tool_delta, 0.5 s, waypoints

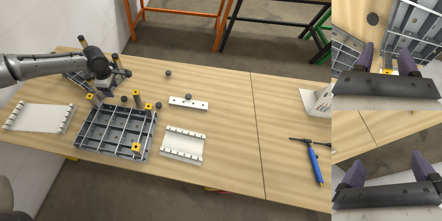R 539 397 53, 0 100 0, 92 0 -39, 94. L -254 531 417, -1 100 0, -9 0 -100, 52. Base. Head 23 60. Camera 707, 0 87 50, 100 0 0

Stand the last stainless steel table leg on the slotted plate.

R500500500500500500500 L605480506500501489500 B500500500
